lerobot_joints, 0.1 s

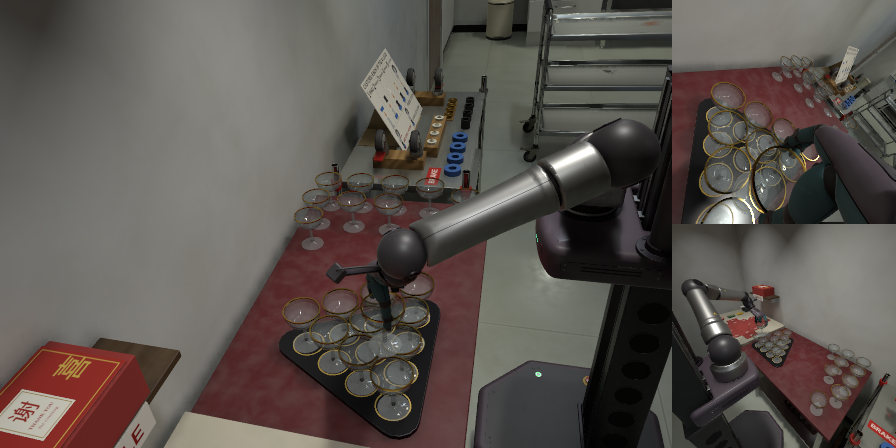R joints -87 61 -59 76 14 76 102, 437 353 238, 0 0 -100, 42 -91 0, 75, tips 15 2 125, 24 92 126, 6 92 125, -10 43 56, -22 42 51. Torso joints 710. Base. Camera 242 1113 960, 28 -78 -56, -96 -27 -9
{"j1.pos": -87.1, "j2.pos": 60.7, "j3.pos": -59.4, "j4.pos": 76.3, "j5.pos": 13.9, "j6.pos": 75.7, "j7.pos": 101.9, "grip.pos": 78, "thumb_x.pos": 15.4, "thumb_y.pos": 2.1, "thumb_z.pos": 124.7, "index_x.pos": 24.0, "index_y.pos": 91.9, "index_z.pos": 125.6, "middle_x.pos": 6.1, "middle_y.pos": 91.7, "middle_z.pos": 125.1, "ring_x.pos": -10.0, "ring_y.pos": 42.8, "ring_z.pos": 55.9, "little_x.pos": -22.0, "little_y.pos": 41.9, "little_z.pos": 51.2, "t1.pos": 710.2, "forward.pos": 0.0, "left.pos": 0.0, "turn_left.pos": 0.0}

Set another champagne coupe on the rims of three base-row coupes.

{"j1.pos": -86.7, "j2.pos": 61.4, "j3.pos": -59.0, "j4.pos": 75.7, "j5.pos": 14.3, "j6.pos": 75.5, "j7.pos": 102.2, "grip.pos": 62, "thumb_x.pos": 15.7, "thumb_y.pos": 22.1, "thumb_z.pos": 124.7, "index_x.pos": 22.9, "index_y.pos": 81.2, "index_z.pos": 125.6, "middle_x.pos": 6.2, "middle_y.pos": 81.5, "middle_z.pos": 124.3, "ring_x.pos": -10.3, "ring_y.pos": 42.2, "ring_z.pos": 56.1, "little_x.pos": -21.4, "little_y.pos": 41.5, "little_z.pos": 51.2, "t1.pos": 710.2, "forward.pos": 0.0, "left.pos": 0.0, "turn_left.pos": 0.0}
